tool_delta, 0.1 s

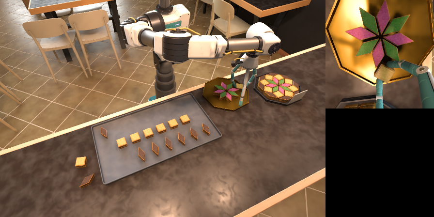R 374 695 712, 0 100 0, 26 0 97, 113, tips 0 -138 177, 22 12 202, -23 12 202. Base. Camera 721, -3 77 64, 100 4 0

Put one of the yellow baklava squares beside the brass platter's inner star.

R499500500500500500497t500501500i498499499m502499500 B500500500
